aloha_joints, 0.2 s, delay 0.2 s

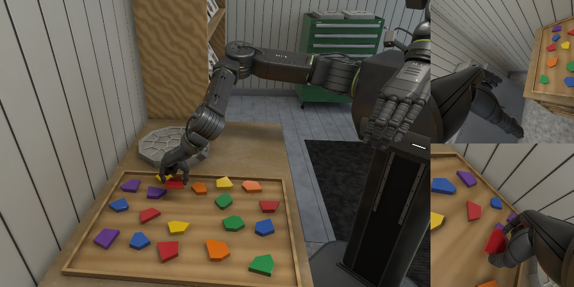R joints 106 57 -122 97 57 -69 94, 584 -383 70, 0 1 -100, 72 -70 -1, 25, tips 13 14 105, 13 66 106, 5 37 55, -8 36 49, -18 34 44. L joints 155 30 -113 121 106 -71 84, 409 43 341, 0 0 -100, -100 0 0, 81, tips 13 10 103, 18 -89 104, 3 -90 105, -11 -90 102, -24 -88 86. Torso joints 665. Base. Camera 925 204 586, -55 -66 -51, -76 65 -1
[2.699, 0.521, -1.974, 2.112, 1.858, -1.236, 1.464, 1.00, 0.013, 0.010, 0.103, 0.018, -0.089, 0.104, 0.003, -0.090, 0.105, -0.011, -0.090, 0.102, -0.024, -0.088, 0.086, 1.853, 1.001, -2.121, 1.685, 0.999, -1.205, 1.639, 0.31, 0.013, 0.014, 0.105, 0.013, 0.066, 0.106, 0.005, 0.037, 0.055, -0.008, 0.036, 0.049, -0.018, 0.034, 0.044, 0.665, 0.000, 0.000, 0.000]

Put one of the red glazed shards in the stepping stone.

[2.698, 0.522, -1.976, 2.114, 1.855, -1.234, 1.466, 1.00, 0.013, 0.010, 0.103, 0.018, -0.089, 0.104, 0.003, -0.090, 0.105, -0.011, -0.090, 0.102, -0.024, -0.088, 0.086, 1.872, 1.135, -2.138, 1.526, 1.036, -1.281, 1.666, 0.13, 0.014, 0.028, 0.102, 0.014, 0.052, 0.103, 0.005, 0.038, 0.054, -0.009, 0.037, 0.047, -0.018, 0.035, 0.043, 0.666, 0.000, 0.000, 0.000]
